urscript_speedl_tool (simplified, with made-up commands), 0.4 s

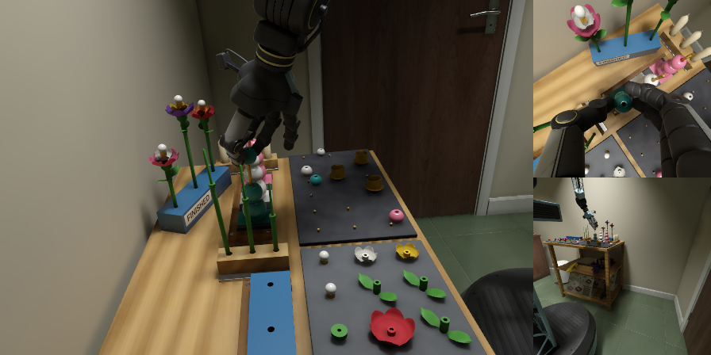R -61 284 666, -34 91 25, 60 0 80, 27, tips 0 -24 175, 30 13 175, 0 26 179, -30 94 176. Base. Camera 1252, -4 46 89, 100 10 0

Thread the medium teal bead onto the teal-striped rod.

speedl(in_tool([-0.041, 0.000, 0.089, 0.00, 0.00, 0.00]), a=5)
rq_move(235)
set_thumb([0.000, 0.000, 0.000])
set_index([0.000, 0.000, 0.000])
set_middle([0.000, 0.000, 0.000])
set_ring([0.000, 0.000, 0.000])
set_base([0.000, 0.000, 0.000])
